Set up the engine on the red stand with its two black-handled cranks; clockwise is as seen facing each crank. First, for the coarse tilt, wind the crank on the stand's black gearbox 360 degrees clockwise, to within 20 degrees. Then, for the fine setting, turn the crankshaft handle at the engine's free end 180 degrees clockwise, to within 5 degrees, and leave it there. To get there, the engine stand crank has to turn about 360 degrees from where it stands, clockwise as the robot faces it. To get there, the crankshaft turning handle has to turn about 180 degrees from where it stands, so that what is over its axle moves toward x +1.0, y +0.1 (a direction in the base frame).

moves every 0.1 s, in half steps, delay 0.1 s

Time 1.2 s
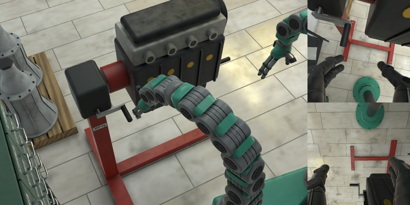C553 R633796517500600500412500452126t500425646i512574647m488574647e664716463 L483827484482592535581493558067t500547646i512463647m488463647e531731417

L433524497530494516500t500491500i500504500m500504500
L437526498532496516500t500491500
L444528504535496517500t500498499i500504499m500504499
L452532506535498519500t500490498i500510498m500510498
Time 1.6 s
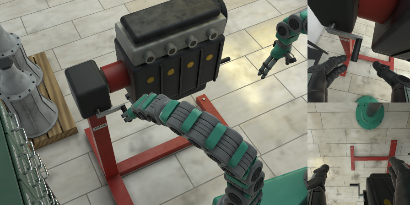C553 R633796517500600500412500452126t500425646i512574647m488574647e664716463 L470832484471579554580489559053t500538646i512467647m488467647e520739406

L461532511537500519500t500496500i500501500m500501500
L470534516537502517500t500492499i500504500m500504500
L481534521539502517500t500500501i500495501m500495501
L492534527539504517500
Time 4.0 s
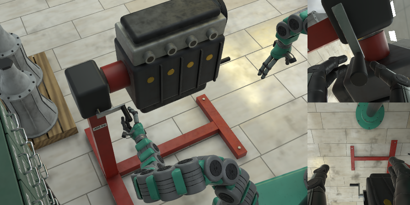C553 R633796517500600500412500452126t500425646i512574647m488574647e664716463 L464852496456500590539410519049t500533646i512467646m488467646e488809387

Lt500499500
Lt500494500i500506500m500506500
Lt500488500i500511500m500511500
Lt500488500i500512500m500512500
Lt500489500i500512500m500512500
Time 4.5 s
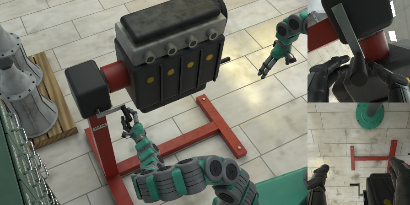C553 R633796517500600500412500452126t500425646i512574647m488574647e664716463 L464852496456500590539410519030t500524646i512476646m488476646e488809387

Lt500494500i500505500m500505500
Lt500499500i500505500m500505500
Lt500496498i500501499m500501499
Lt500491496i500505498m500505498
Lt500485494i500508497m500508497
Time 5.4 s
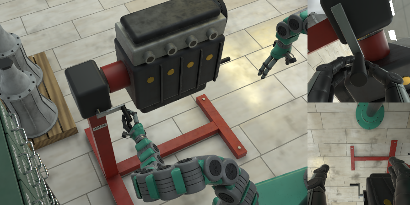C553 R633796517500600500412500452126t500425646i512574647m488574647e664716463 L464853496457500590543412520016t500518645i512483646m488487645e488810387

L484568488473498552500i500509496m500505498
L473578481470498561500t500485494i500508497m500504499
R500500500 L463578477468498563500t500485494m500503499
L452570472468498565500
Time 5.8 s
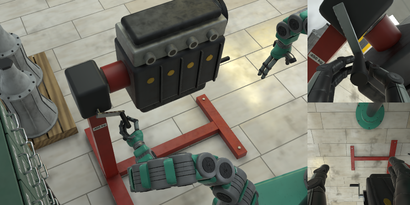C553 R633796517500600500412500452126t500425646i512574647m488574647e664716463 L460868494457500590575444536016t500519645i512484646m488488645e481816397

L441564468468498563500t500485494i500507498
L435550464468498563500
L428540461468498565500
L424528458468496563500t500485494i500505498m500501499
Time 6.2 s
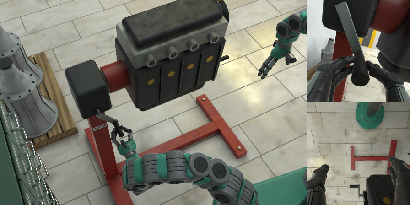C553 R633796517500600500412500452126t500425646i512574647m488574647e665716463 L450879489457500590590486542016t500520646i512485645m488488644e476821399

L419514456468496563500
L417500457468496565500
L419488456470498565500t500483494
L419472456470498565500t500482493i500505498m500503499
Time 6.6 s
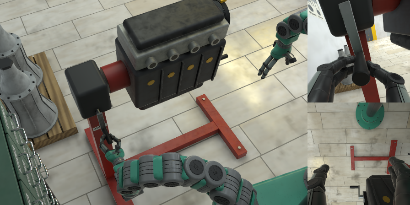C553 R633796517500600500412500452126t500425646i512574647m488574647e665716463 L432882480457500590582543539017t500521646i512485645m488489644e469823396

L424460458470498563500t500480492i500506498m500504499
L430446463470498563500t500480492i500507497
R500500500 L437434466470498565500
L446424471470498565500t500481493m500501500
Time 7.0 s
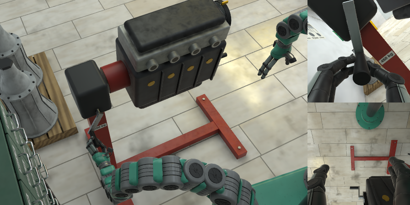C553 R633796517500600500412500452126t500425646i512574647m488574647e665716463 L420876474457501590557577527016t500522646i512486645m488491643e466818392

L456416476470498565500i500506498
L469408482470500565500t500481493i500505498
L482406488470500565500
R500500500 L493406495470500563500t500482493i500504499m500499500
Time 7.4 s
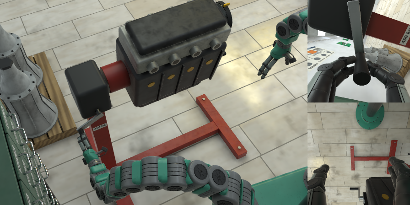C553 R633796517500600500412500452126t500425646i512574647m488574647e664716463 L411861469456501590515599507017t500523647i512487644m488491644e466807388

L502406502470502565500i500503499m500500499
L515408508470502565500
L526410513470502565500t500483494i500502499m500502499e537424503
L539414519468502565500t500482493i500503499e544426508
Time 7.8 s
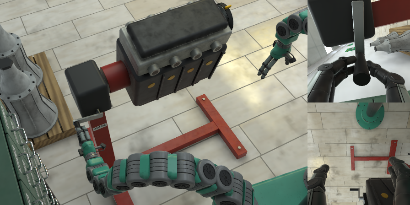C553 R633796517500600500412500452126t500425646i512574647m488574647e664716463 L411843469455500589470594485017t500523646i512487645m488489643e471792388

L550424526468502563500m500503499
L559432530468502563500
L567444533468504563500
R502500500 L574454536468504563500m500504499
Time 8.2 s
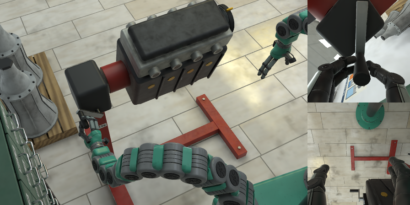C553 R633796517500600500412500452126t500425646i512574647m488574647e664716463 L422827474455500589429561464017t500523646i512488645m488489644e483774393

L578468540468504563500
L583480543468504565500m500505498
L581492544468502563500
L580506542468502563500
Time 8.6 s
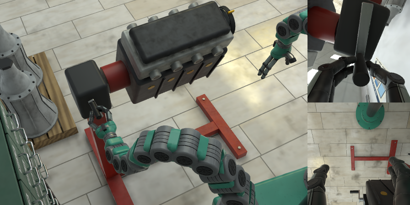C553 R633796517500600500412500452126t500425646i512574647m488574647e664716463 L437822482455500589412514455017t500522646i512488645m488488644e496767406

L580518542468504563500m500507497
L574532538468502563500t500482493i500504498e560522587
L572544537468502563500e559536589
L565554534468502563500m500508497e555550589
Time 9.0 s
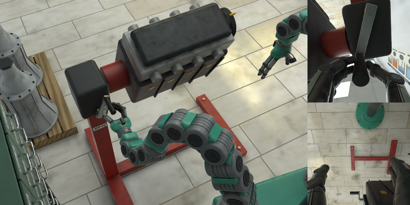C553 R633796517500600500412500452126t500425646i512574647m488574647e664716463 L452826489455500590417464458016t500521646i512488644m488488644e509770424

L559566530466502563500t500482493e550564588
L548570526468502563500t500481493m500509496e527564565
L537574519470500559500i500505498e483552521
L526572515473500554500m500510496e452542488
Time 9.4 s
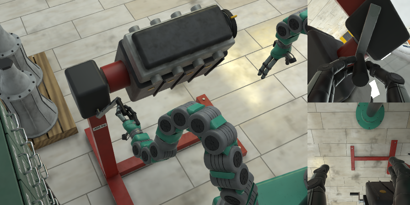C553 R633796517500600500412500452126t500425646i512574647m488574647e664716463 L462839494456499590443423471016t500521646i512488644m488487644e514781436

L517568510476500546500e455546492
L511562505479502539500e475548507
L505548503482502529500e490542517
L502534502489500520500
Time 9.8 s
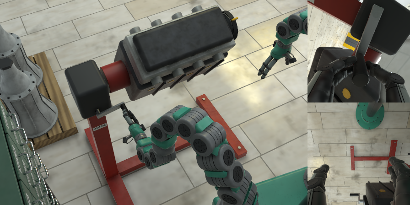C553 R633796517500600500412500452126t500425646i512574647m488574647e664716463 L464851495456499590469406484016t500521646i512488644m488488644e508790436

hold
hold
L500506500498500498500
hold
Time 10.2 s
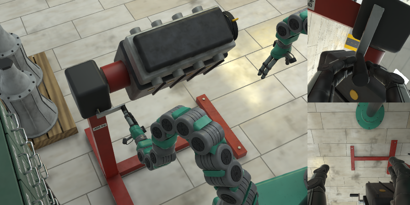C553 R633796517500600500412500452126t500425646i512574647m488574647e664716463 L464852495456499590473405486016t500521646i512487644m488488644e509792438

R501504504502498500500t500504500i500496500m500496500 Lt500488496i500504499m500506498
R504514518508494499500t500510500i500490500m500490500 Lt500498500i500501500m500501500
R507526533514488498500t500512500i500489500m500489500 Lt500501500i500499500m500499500
R507540552522480497500t500510499i500489499m500489499 Lt500501500i500498500m500498500
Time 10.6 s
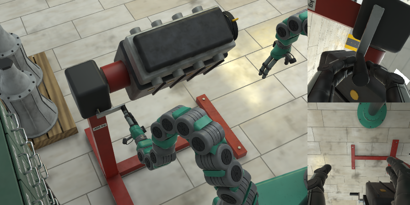C553 R634798519501600503414502450117t500432646i512566647m488566647e664716463 L464852495456500590473405486018t500523646i512487645m488488644e509792438

R507550564528476496500t500508500i500489500m500489500 Lt500501499i500497500m500497500
R503556570530474498500t500506500i500489500m500489500 Lt500501499i500497500m500497500
R500558571530474498500t500505500i500488500m500488500 L502502498500502498500t500506499i500491501m500491501
R496556571530476498500t500506500i500489500m500489500 L503500492501506496500t500512499i500484502m500484502
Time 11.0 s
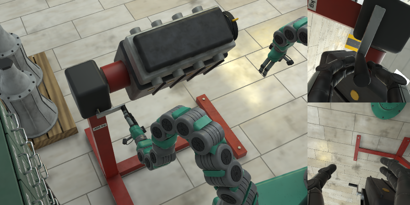C553 R635809533501598521424514437093t500442646i512553647m488553647e663720465 L464853495456500590472405487024t500526646i512484644m488484644e509792438

R494558572530476498500t500507500i500489500m500489500 L506500483501508492500t500514499i500483502m500482502e485494476
R490556572530474498500t500508500i500488500m500488500 L509500475502512486500t500507500i500487501e472486455
R486558573530474498500t500509500i500488500m500488500 L512498466501518480500e459480437
R482560573530476498500t500509500i500495500m500495500 L512498456501524476500m500497500e450474416
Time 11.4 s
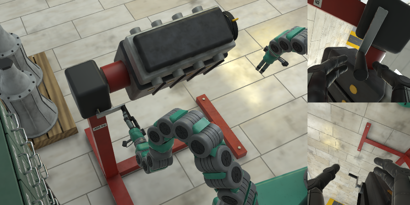C553 R633823550497591542438531428068t500452646i512537647m488537647e660729472 L466853490464503593462408488054t500538645i512466646m488466646e503789429

R480560575530476498500t500509500i500495500m500495500 L511496448498526472500t500499500m500498500e444470403
R478562574530476498500t500509500 L506494443496526470500i500499500e451466406
R476558574530474498500t500501500i500498500m500498500 L500490441492526473500e465466424
R474558576530474498500t500508499i500492499m500492499 L492486439490526473500
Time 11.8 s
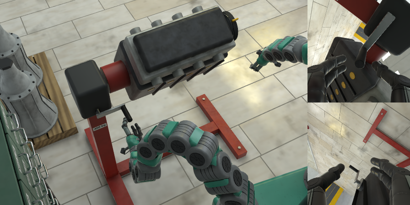C553 R628835566491581557452547426055t500461646i512533647m488533647e653739480 L468852479483511598443418499055t500537645i512465646m488465646e494783411

R472558576530476498500t500504500i500499500m500499500 L479486438487522476500
R470556575530476498500t500505500 L468484444483516480500
R468558575530474498500i500503500m500503500 L464484455484510486500
R468558573530474498500 L464486471489504493500
